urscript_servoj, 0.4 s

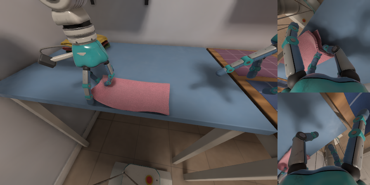R joints 58 64 -60 124 79 -89 -108, 370 -248 892, 1 1 -100, -100 2 -1, 41, tips 0 -27 123, 92 0 112, 0 27 123, -96 0 108. L joints 70 51 -82 118 75 -73 -8, 369 163 835, 0 -6 -100, 1 100 -6, 1, tips 0 5 123, 79 0 120, 0 -10 121, -79 0 120. Torso joints 438. Base. Head 9 46. Camera 156 12 1031, 69 10 -72, 15 -99 0
servoj([1.0123, 1.1147, -1.0529, 2.1727, 1.3780, -1.5484, -1.8900]) # right
rq_move(173) # right
set_thumb([0.000, -0.027, 0.123]) # right
set_index([0.092, 0.000, 0.112]) # right
set_middle([0.000, 0.027, 0.123]) # right
set_ring([-0.096, 0.000, 0.108]) # right
servoj([1.2269, 0.8956, -1.4398, 2.0596, 1.3105, -1.2803, -0.1474]) # left
rq_move(253) # left
set_thumb([0.000, 0.005, 0.123]) # left
set_index([0.079, 0.000, 0.120]) # left
set_middle([0.000, -0.010, 0.121]) # left
set_ring([-0.079, 0.000, 0.120]) # left
set_torso([0.438])
set_base([0.000, 0.000, 0.0000])
set_head([0.1511, 0.8008])

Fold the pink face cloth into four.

set_index([0.096, 0.000, 0.108]) # right
servoj([1.2822, 0.8578, -1.4173, 2.0675, 1.3521, -1.3418, -0.1003]) # left
rq_move(255) # left
set_thumb([0.000, -0.019, 0.105]) # left
set_index([0.075, 0.000, 0.122]) # left
set_middle([0.000, 0.019, 0.098]) # left
set_ring([-0.075, 0.000, 0.122]) # left
set_base([0.000, 0.000, -0.0003])
